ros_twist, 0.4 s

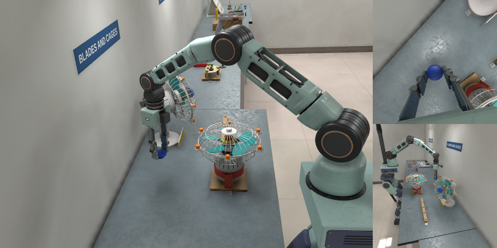R 565 -322 163, 1 -1 -100, -51 -86 0, 46. Base. Camera 312 810 863, 11 -88 -46, -99 -10 -6

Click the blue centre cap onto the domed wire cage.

twist: {linear: {x: -0.165, y: -0.105, z: 0.204}, angular: {x: 0.00, y: 0.00, z: 0.00}}
gripper: {position: 0.036}
cmd_vel: {linear: {x: 0.000, y: 0.000}, angular: {z: 0.000}}
